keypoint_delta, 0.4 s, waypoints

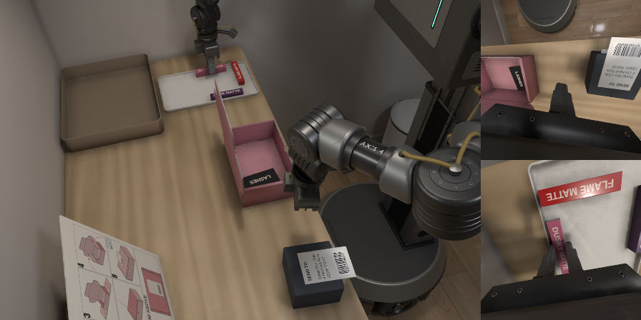R -132 941 1241, 0 100 1, 29 1 -96, 20. L 109 816 572, -4 99 16, -2 16 -99, 0. Camera 1770, -2 76 65, 100 3 0

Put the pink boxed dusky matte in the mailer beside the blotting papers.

R517447444501499493502499506 L500500500500500500500500500
